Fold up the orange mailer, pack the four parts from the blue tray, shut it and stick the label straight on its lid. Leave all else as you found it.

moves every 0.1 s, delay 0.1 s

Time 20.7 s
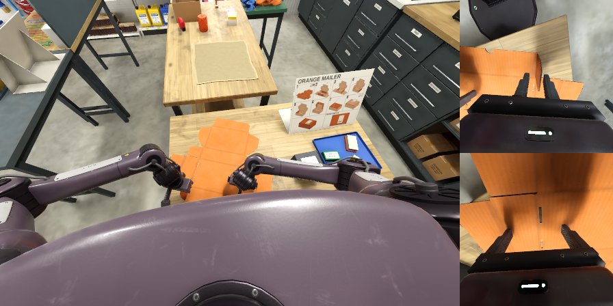C563 R515688304505598520402500522104e589604282 L448676293500600500403500522015e385582262 E491563

R500488499e499506487 L501505498
R501490498e499505490 L501501497
hold
R501498500
hold
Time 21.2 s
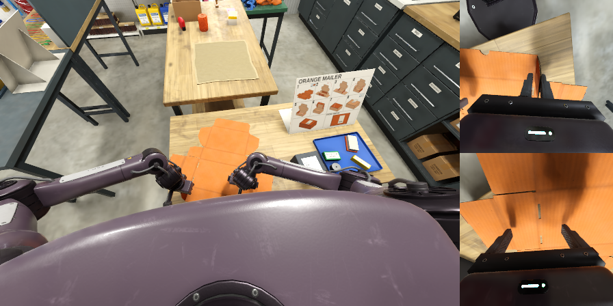C563 R515684304505598521402500522104e589606277 L448678292500600500403500522014e385582262 E491563

R500500499 L501500500500500500486
hold
hold
L500500499
hold
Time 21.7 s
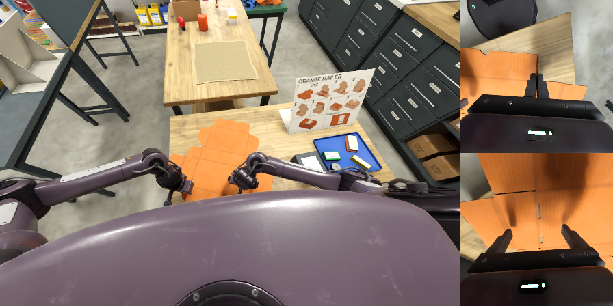C563 R515684304505598521403500522104e589606277 L448678292500600500403500522002e386582262 E491563

hold
R501500501500499500500 L501500499500499500500
R501500503500498500500 L502500499500498500500
R502500508500496500500 L504500498500496500500
R503500513500493500500 L507500497500493500500
R503500518500491500500 L509500497500490500500
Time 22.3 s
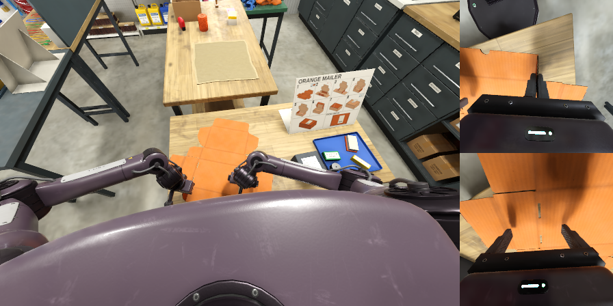C563 R516684307504598521402500517104e590605279 L449678292500600500402500518002e387583262 E491563

R504500521500489500500 L510500497500489500500
R504499524500488500500 L512500497500488500500
R503499524500488500500 L513500497500488500500
R502500523500489500500 L512500498500489500500
R501500520500490500500 L512500498500490500500
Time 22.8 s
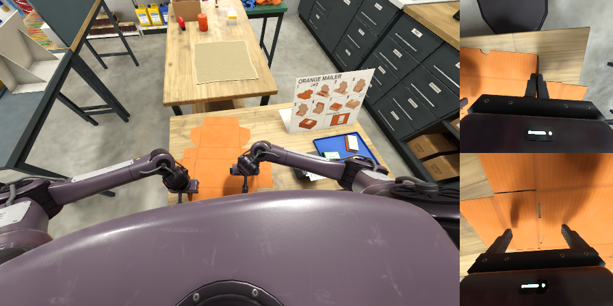C563 R517684319499598521400500496104e591600286 L455678291500600500400500497002e390587264 E491563

R501499515500492500500 L509500499500492500500
R501499509501495500500e500494508 L506500499500495500500
R500500504 L503500499500497500518
R499499502500499500500
R499499499
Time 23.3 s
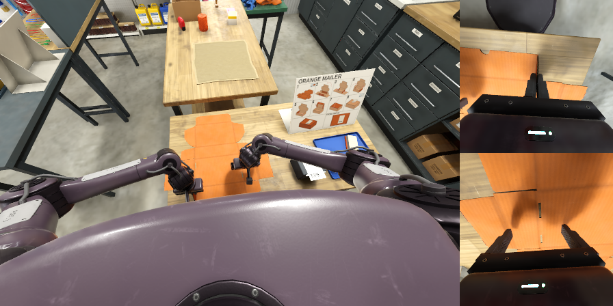C563 R517684325498598521401501485104e591598289 L459678291500600500401500486002e392589265 E491563

hold
hold
hold
L501496499
L501490499e498495504
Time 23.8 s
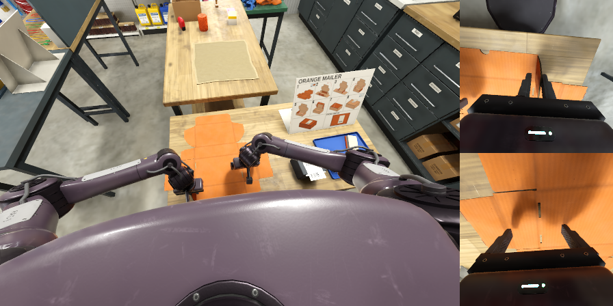C563 R517684325497598521401501485104e591598289 L459678291500600500401500486020e392589265 E491563

L498483502500500500480e496490506
L493476506e493483509
L485479513e490479508
L475489524e489481503
L470498533
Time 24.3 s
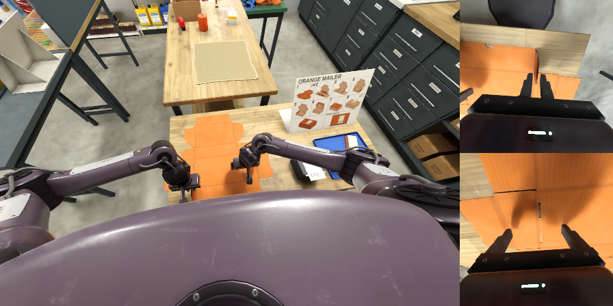C563 R517684325497598521401500485104e591598289 L454669295500600500401500486000e388580268 E491563

L469504537
L471508539
L476512541
R501500499 L481515542
L482516543
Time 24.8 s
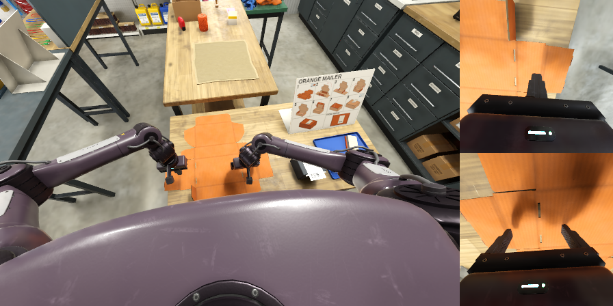C563 R517684325497598521401501485104e591598289 L439673317500600499401500486000e389579271 E491563

L482516544
L482516544e522501523
L484513536e522500522
L489508526
L494505513
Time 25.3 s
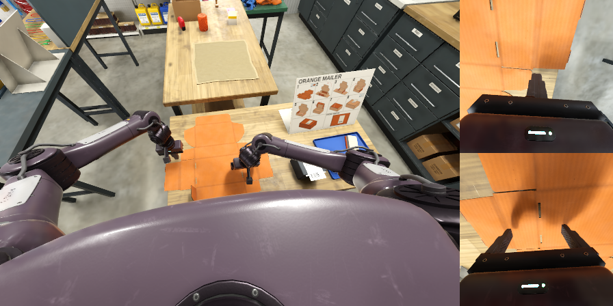C563 R517684325497598521401501485104e591598288 L429682339500600499401500486000e400580281 E491563

L497501504
hold
hold
hold
hold
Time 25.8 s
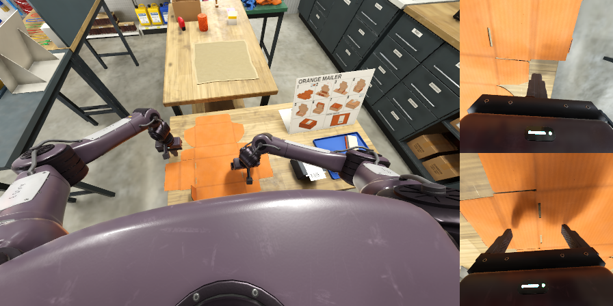C563 R517684325497598521401501485104e591598288 L428683342500600500401500486000e401580282 E491563

L501500499
hold
hold
L501499498
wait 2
R500503499 L501503500
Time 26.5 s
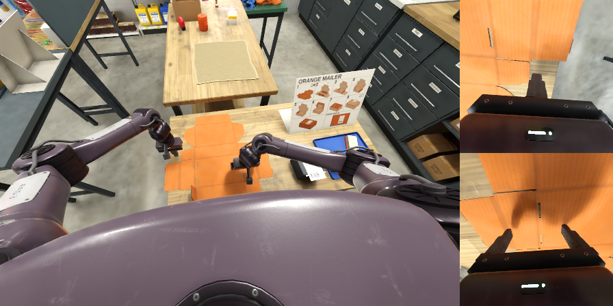C563 R517684325497598521401501485104e591598288 L429683342500600500401500486000e401580282 E491563

R501507499500501500500 L502507500
R501509498 L503510500
R501508498 L503511501
R500507499 L502509500
R500508500 L502505499
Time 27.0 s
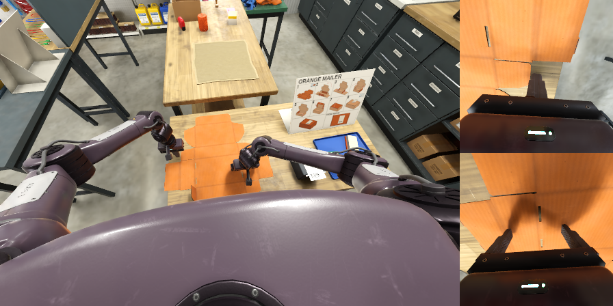C563 R518688325498598520401501486104e591598288 L429688343500600500401500486000e404582283 E491563

R501509500 L501503499
R501511500 L501503500
R501512499 L502502501
L505502502
L508501502
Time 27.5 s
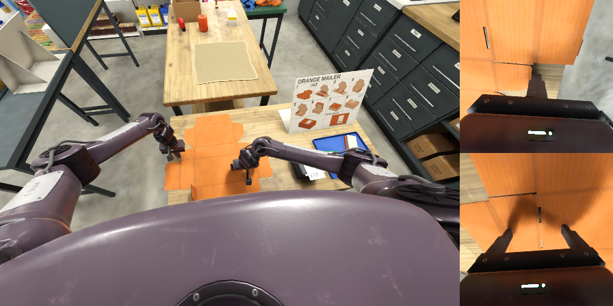C563 R517688326497598521401500486103e590599289 L430689344499600500401499486000e405583285 E491563

L510501502
L509501502
L510501502
L510497502501501498500
L510493502
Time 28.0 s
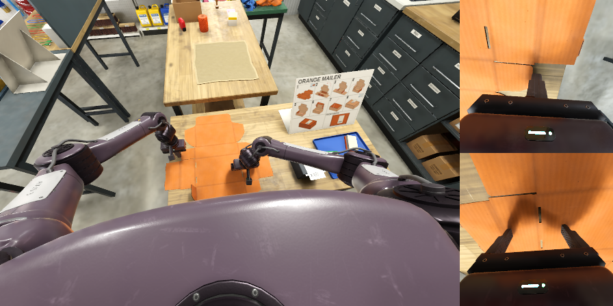C563 R518688327497598521401500486103e591599289 L431689344498600500401498485000e406583286 E491563

L511488502
L512484502
L514484502500501496500
L515484502501501494500
L518485502501501492500
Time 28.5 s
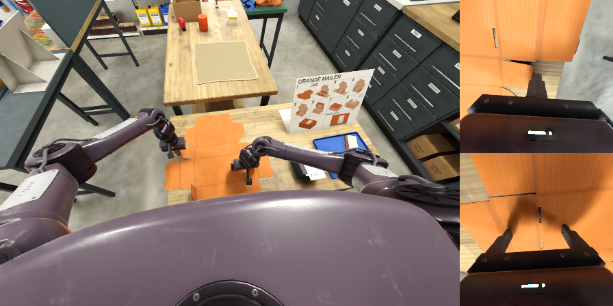C563 R518688326497598521401500486103e591599289 L432683344500600500401500486000e403581285 E491563

L518487502501500492500
L515493502501500494500
R501512499500500500500
L509502501
L509502501500501498500
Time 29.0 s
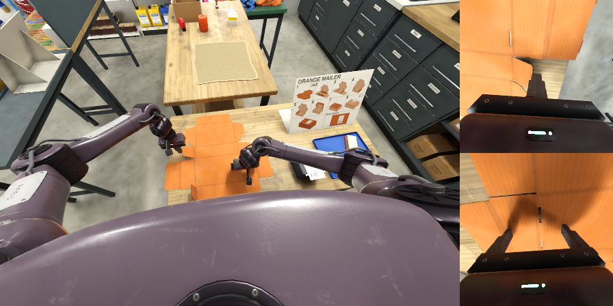C563 R518688327497598521401500486103e591599289 L435678345507600502401507486000e401580284 E491563

L507503501
L500504500500501495500
R500513499 L492506500501501492500
L487512499501500492500
R501514499 L487517499501500493500e496503494
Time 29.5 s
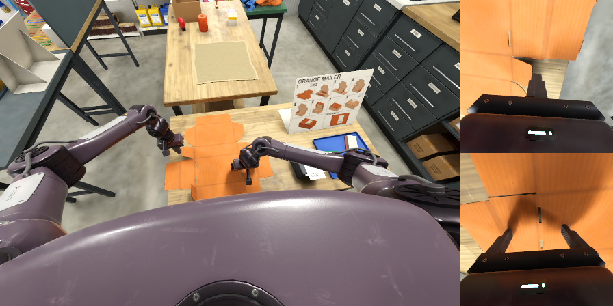C563 R517688326497598521401500486103e590599289 L433679345514599502402514487000e398581281 E491563

L491519499501500493500e500504497
L498516501502500492500
L506510501502500488500
L511502501502500483500
L511495502503500480500
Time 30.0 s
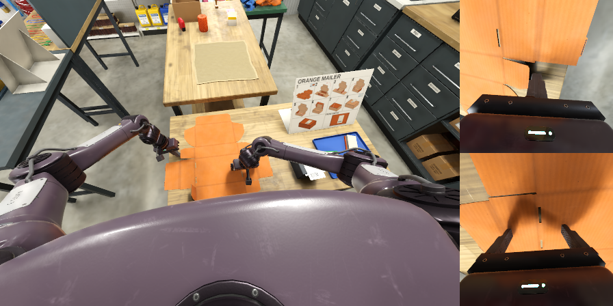C563 R517688326497598521401500486103e590599289 L431687344533594504406533488000e398584278 E491563

L512490502503500481500
L521483503
L530480504499500501500
L536485505498500513500
L540493506497500521500
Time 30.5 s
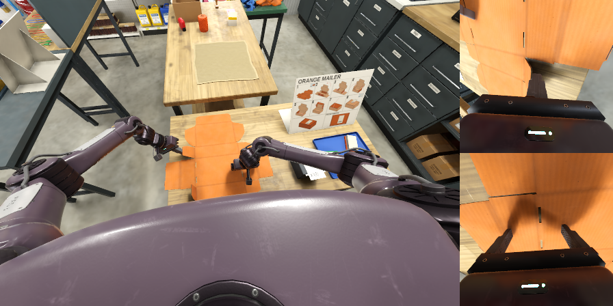C563 R517688327497598521401500486103e591599289 L442680346547588506413548488000e398584278 E491563

L539503506497500519500
L536513506498500513500
L527518504
L519517503e520505509
L511513501e512502505
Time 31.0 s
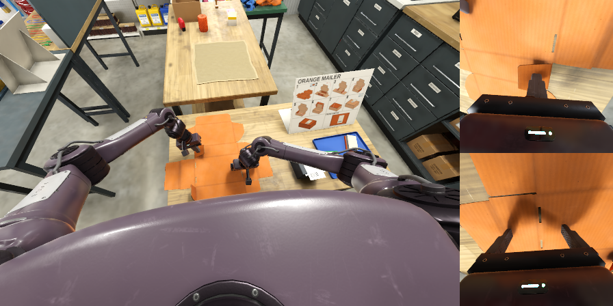C563 R517688326497598521401500486103e590599289 L459684348525597503404525487000e412586287 E491563

hold
L497497500
L488490499500500502500
L475483497499500507500
L464479494498500510500
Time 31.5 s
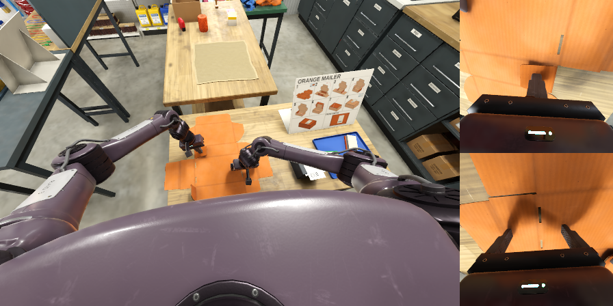C563 R517688326497598521401500486103e590599289 L458683348522597503403523487000e409584287 E491563

L456483490498500512500
L452491483498500512500
L454498473499500509500
L457503466499500505500
L460506462499500503500e469493471
